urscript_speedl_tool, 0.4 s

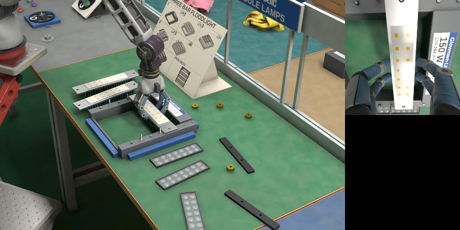R -74 1074 1616, 0 100 0, 86 0 51, 52, tips 18 -33 146, 18 35 147, -18 35 147, -18 -33 147. Base. Camera 1128, 0 56 83, 100 0 0

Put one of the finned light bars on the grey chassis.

speedl(in_tool([0.094, -0.038, -0.089, 0.01, 0.01, 0.68]), a=5)
rq_move(123)
set_thumb([0.000, -0.020, 0.000])
set_index([0.000, 0.019, 0.000])
set_middle([0.000, 0.019, 0.000])
set_ring([0.000, -0.021, 0.000])
set_base([0.000, 0.000, 0.000])
